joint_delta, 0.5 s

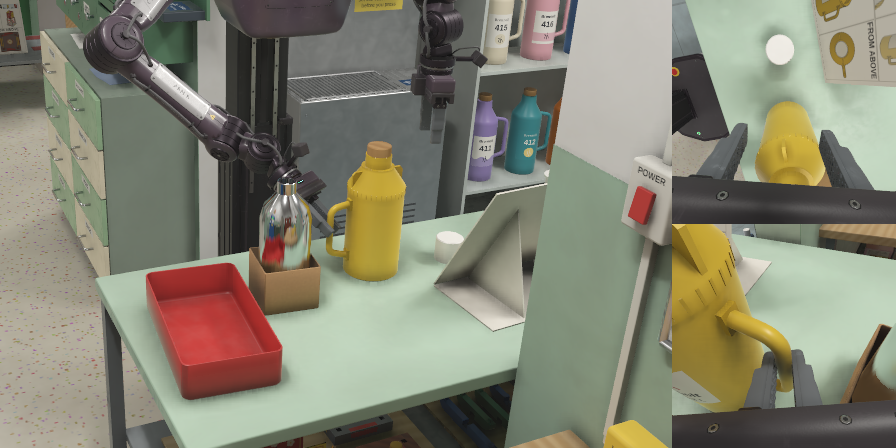R joints 53 47 -113 101 25 -28 67, 496 -80 112, 72 42 -55, 50 -86 -1, 13. L joints 111 28 -119 97 -69 16 -128, 501 128 295, 1 0 -100, 97 -26 1, 66. Torso joints 858. Base. Camera 1995 -845 924, -80 42 -43, 44 90 5

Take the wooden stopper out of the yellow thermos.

R500500499501503499496487 L473352556431482518590500 B500500500
